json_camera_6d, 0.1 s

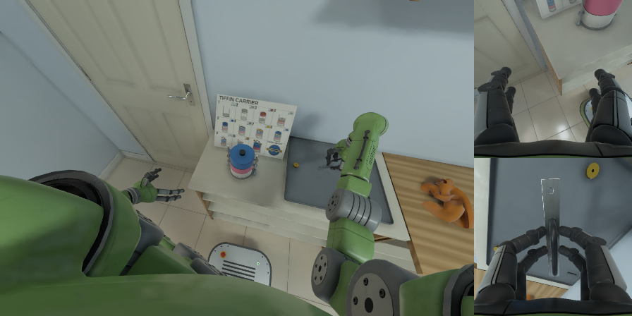R 457 28 741, 4 54 84, -20 -82 54, 15, tips 19 -16 146, 18 15 146, -18 16 145, -18 -16 145. L -302 112 695, 39 -13 91, 77 58 -24, 126, tips 18 74 147, 18 -74 147, -18 -74 147, -18 74 147. Base. Camera 771, 0 -56 -83
{"right": {"position": [0.457, 0.028, 0.741], "rotation": [-0.978, 0.193, -0.078, -0.205, -0.818, 0.538], "gripper": 0.015, "thumb": [0.019, -0.016, 0.146], "index": [0.018, 0.015, 0.146], "middle": [-0.018, 0.016, 0.145], "ring": [-0.018, -0.016, 0.145]}, "left": {"position": [-0.302, 0.112, 0.695], "rotation": [0.501, -0.802, -0.325, 0.775, 0.583, -0.244], "gripper": 0.126, "thumb": [0.018, 0.074, 0.147], "index": [0.018, -0.074, 0.147], "middle": [-0.018, -0.074, 0.147], "ring": [-0.018, 0.074, 0.147]}, "base": [0.000, 0.000, 0.000]}

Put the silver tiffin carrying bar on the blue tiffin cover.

{"right": {"position": [0.412, 0.002, 0.734], "rotation": [-0.888, 0.396, -0.234, -0.459, -0.735, 0.499], "gripper": 0.001, "thumb": [0.019, 0.009, 0.132], "index": [0.018, -0.021, 0.125], "middle": [-0.018, -0.020, 0.124], "ring": [-0.018, 0.019, 0.125]}, "left": {"position": [-0.303, 0.112, 0.696], "rotation": [0.501, -0.802, -0.326, 0.775, 0.583, -0.245], "gripper": 0.126, "thumb": [0.018, 0.074, 0.147], "index": [0.018, -0.074, 0.147], "middle": [-0.018, -0.074, 0.147], "ring": [-0.018, 0.074, 0.147]}, "base": [0.000, 0.000, 0.000]}
